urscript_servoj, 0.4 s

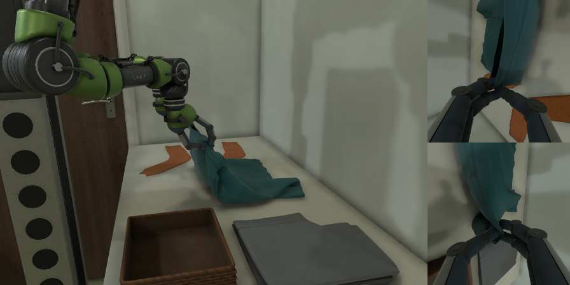R joints -36 -24 115 -1 -90 36, 353 -92 195, 65 0 -76, 76 0 65, 0, tips 0 -7 141, 12 9 145, -12 8 145. L joints -15 -30 118 0 -88 15, 355 172 197, 65 0 -76, -76 0 -65, 0, tips 0 2 141, 12 -7 145, -12 -2 143. Torso joints 839. Base. Camera 104 -965 469, 28 92 -28, 95 -30 -3
servoj([-0.6245, -0.4240, 2.0088, -0.0116, -1.5775, 0.6252]) # right
rq_move(255) # right
set_thumb([0.000, -0.007, 0.141]) # right
set_index([0.012, 0.009, 0.145]) # right
set_middle([-0.012, 0.008, 0.145]) # right
servoj([-0.2670, -0.5162, 2.0681, -0.0054, -1.5420, 0.2699]) # left
rq_move(255) # left
set_thumb([0.000, 0.002, 0.141]) # left
set_index([0.012, -0.007, 0.145]) # left
set_middle([-0.012, -0.002, 0.143]) # left
set_torso([0.839])
set_base([0.000, 0.000, 0.0000])

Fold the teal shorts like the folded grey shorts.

servoj([-0.6917, -0.4599, 1.9150, 0.0307, -1.4961, 0.6914]) # right
set_thumb([0.000, 0.008, 0.134]) # right
set_index([0.012, -0.007, 0.138]) # right
set_middle([-0.012, -0.006, 0.138]) # right
servoj([-0.2952, -0.5608, 1.9746, 0.0193, -1.4619, 0.2958]) # left
set_thumb([0.000, -0.012, 0.133]) # left
set_index([0.012, 0.009, 0.137]) # left
set_middle([-0.012, 0.009, 0.138]) # left
set_base([0.000, 0.000, -0.0001])
